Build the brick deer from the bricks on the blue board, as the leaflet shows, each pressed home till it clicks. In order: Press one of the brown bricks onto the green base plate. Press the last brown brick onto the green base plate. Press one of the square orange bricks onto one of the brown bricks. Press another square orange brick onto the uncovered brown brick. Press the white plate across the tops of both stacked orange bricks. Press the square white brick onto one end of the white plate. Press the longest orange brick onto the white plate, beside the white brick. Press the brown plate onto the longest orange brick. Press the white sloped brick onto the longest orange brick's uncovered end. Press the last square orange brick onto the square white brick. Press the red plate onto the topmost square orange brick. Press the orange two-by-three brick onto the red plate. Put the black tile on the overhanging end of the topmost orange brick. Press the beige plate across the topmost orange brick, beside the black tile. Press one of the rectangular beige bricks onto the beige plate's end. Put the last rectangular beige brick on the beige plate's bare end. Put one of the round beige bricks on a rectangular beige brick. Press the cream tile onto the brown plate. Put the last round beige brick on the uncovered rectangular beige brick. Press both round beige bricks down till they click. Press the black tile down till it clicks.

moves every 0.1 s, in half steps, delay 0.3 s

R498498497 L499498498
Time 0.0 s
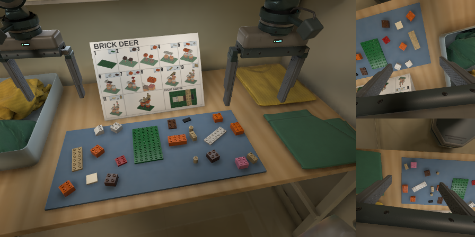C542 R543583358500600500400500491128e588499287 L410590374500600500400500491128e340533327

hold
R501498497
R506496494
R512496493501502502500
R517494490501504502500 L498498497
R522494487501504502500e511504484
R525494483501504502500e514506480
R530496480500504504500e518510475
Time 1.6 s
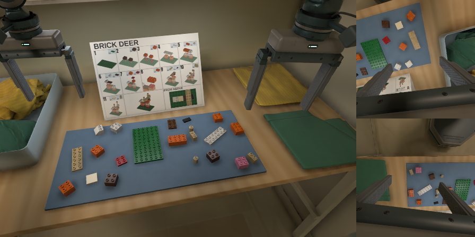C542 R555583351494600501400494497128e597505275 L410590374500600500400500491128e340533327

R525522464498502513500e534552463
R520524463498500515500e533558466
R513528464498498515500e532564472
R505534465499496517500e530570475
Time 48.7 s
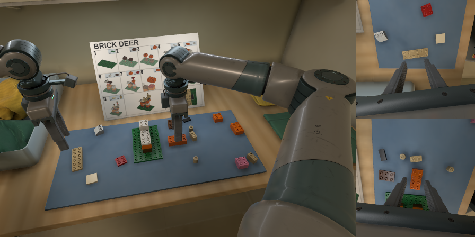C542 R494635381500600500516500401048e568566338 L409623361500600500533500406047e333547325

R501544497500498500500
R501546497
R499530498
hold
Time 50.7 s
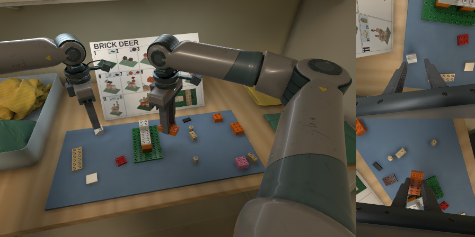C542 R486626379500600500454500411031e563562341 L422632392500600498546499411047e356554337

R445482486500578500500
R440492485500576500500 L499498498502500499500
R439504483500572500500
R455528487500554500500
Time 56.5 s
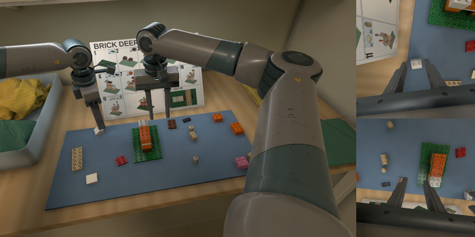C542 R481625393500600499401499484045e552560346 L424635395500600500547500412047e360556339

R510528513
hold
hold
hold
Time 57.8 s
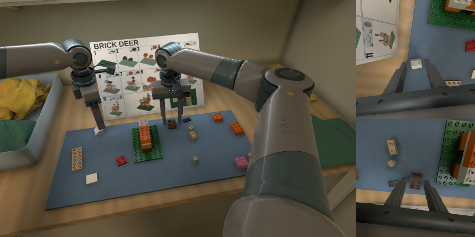C542 R489643403500600499401500487048e552570346 L423636395500600500547500412047e360556339

R499498498502500499485
hold
hold
hold
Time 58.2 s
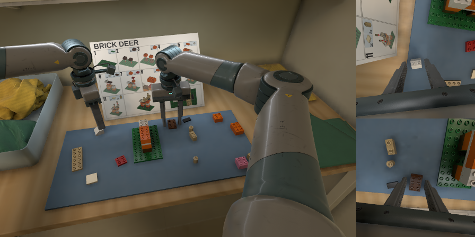C542 R489644403500600499401500487048e552571346 L423635395500600500547500412047e360556339

R499498498500500500467
hold
R498492497
R496466493
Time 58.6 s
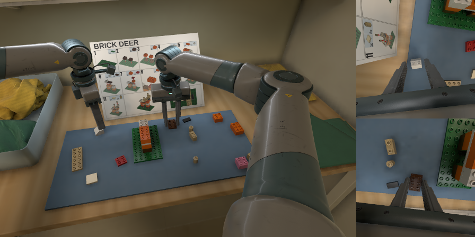C542 R489644403501600500401501487033e552571346 L423635395500600500547500412047e360556339

R490434487e498464504
R473408467500498500500
R454400446500494500500
R437408426500492500500
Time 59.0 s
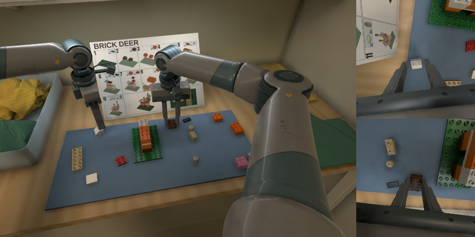C542 R489643403500600500401500487031e552570346 L423636395500600500547500412047e360556339

R424426412498492501500
R420450408498492501500
R422474409
R439502429497496499500e468498512
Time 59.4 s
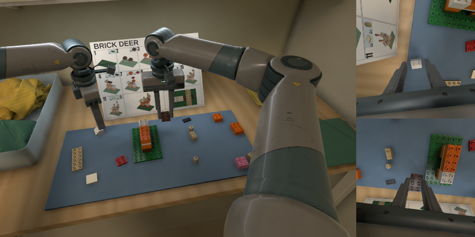C542 R482627395500600501401500484031e552562346 L423635395500600500547500412047e360556339

R460522452
R480524475498498501500
hold
hold
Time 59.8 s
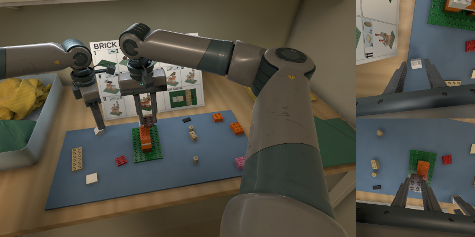C542 R470621380500600501402500481031e548559348 L423636395500600500547500412047e360556339

hold
hold
hold
R499498498
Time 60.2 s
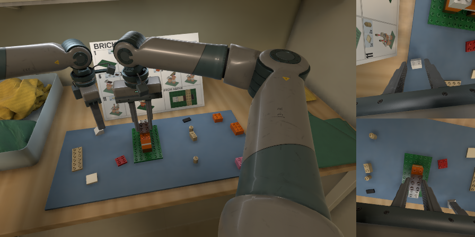C542 R467624377500600500402500480031e547560348 L423635395500600500547500412047e360557339

R497498499
hold
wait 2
R500504500
R499508503
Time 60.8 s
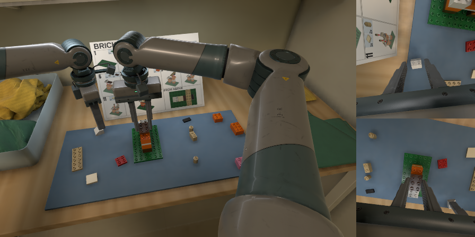C542 R467624377500600500402500480031e547560348 L423635395500600500547500412047e360557339

R500510500
R498504497
R499502491
R501502490
R504502495
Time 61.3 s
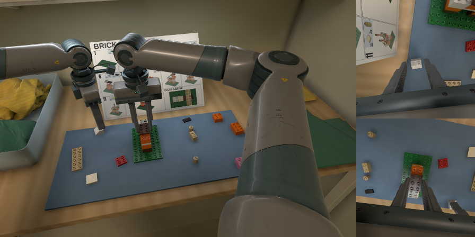C542 R467626378500600500402500480031e547561348 L423635395500600500547500412047e360557339

R503502501
R502502503
R499504505
R498506501
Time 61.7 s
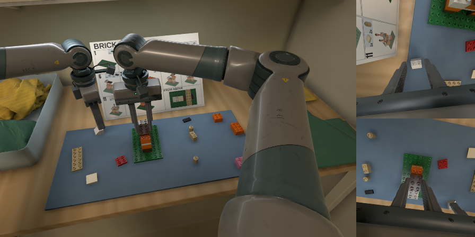C542 R467626377500600500402500480031e547561348 L423635395500600500547500412047e360557339

R499512498
R498518497
R499524498
R499524498
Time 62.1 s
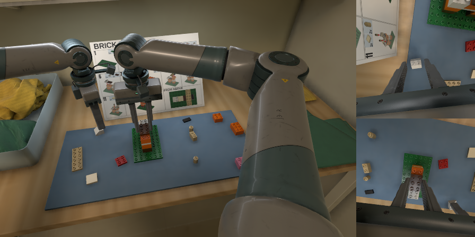C542 R467626378500600500402500480031e547561348 L423635395500600500547500412047e360557339

hold
R499510498
R500500496
hold
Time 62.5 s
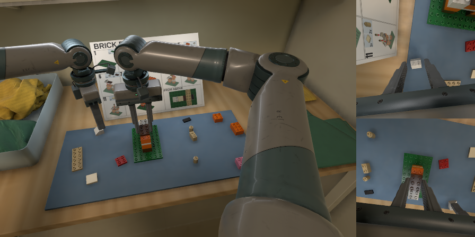C542 R467627378500600500402500480031e547562348 L423635395500600500547500412047e360557339

R498498497
hold
hold
hold
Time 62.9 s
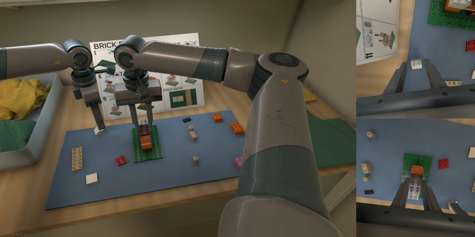C542 R467627378500600500402500480031e547562348 L423636395500600500547500412047e360557339

L498524497
L498544497
L497548495
L499528498
L499512498
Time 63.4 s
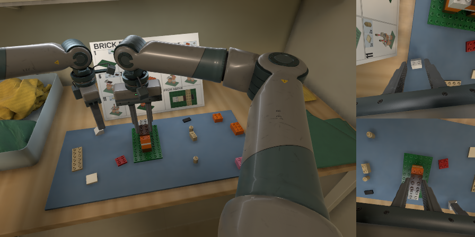C542 R467627377500600500402500480031e547562348 L423636395500600500547500412047e360557339

R501498497500500500513 L499502498500500500460
L499500498500500500460
L499498498500500500460
L499498498500500500490
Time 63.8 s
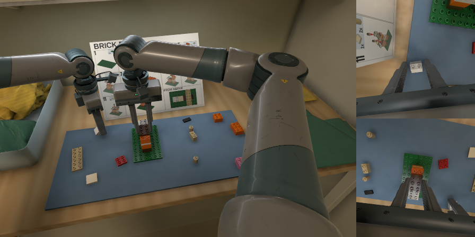C542 R467627377500600500402500480031e547562348 L423643395500600500547500412047e360561339

R502494499 L501498497500500500490
R507468503 L501498497500500500490
R520442509 L501492497
R555436526 L501458497502496499500
